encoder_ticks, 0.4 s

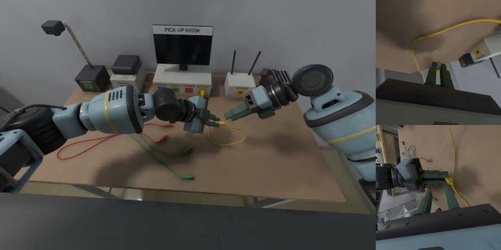R joints 70 38 -36 107 90 -82 -153, 488 -119 145, -1 71 -70, 37 -65 -66, 32. L joints 93 25 -84 99 71 -37 -39, 507 -80 82, 19 -77 -61, 89 -13 44, 11. Torso joints 403. Base. Head 3 55. Camera 187 4 516, 57 3 -82, 5 -100 0
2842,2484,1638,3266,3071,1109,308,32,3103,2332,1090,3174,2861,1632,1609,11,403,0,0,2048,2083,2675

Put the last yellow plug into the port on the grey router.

2851,2470,1630,3255,3061,1112,312,32,3066,2388,1121,3167,3099,1700,1199,0,403,0,0,2048,2083,2675
